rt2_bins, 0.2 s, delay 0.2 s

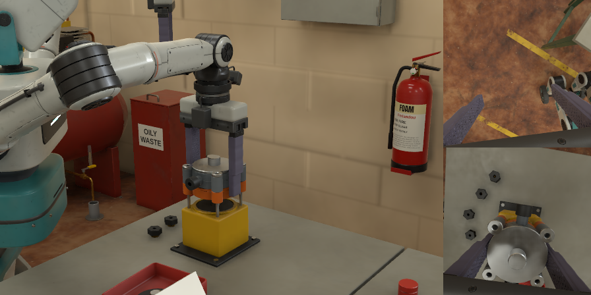R 476 -132 134, 0 0 -100, 78 -63 0, 88. L 351 445 296, 0 0 -100, 0 -100 0, 128. Camera 484 -1299 572, 1 95 -30, 100 -1 -2

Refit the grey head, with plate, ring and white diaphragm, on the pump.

0 128 128 122 128 128 128 100 128 128 128 128 128 128 0
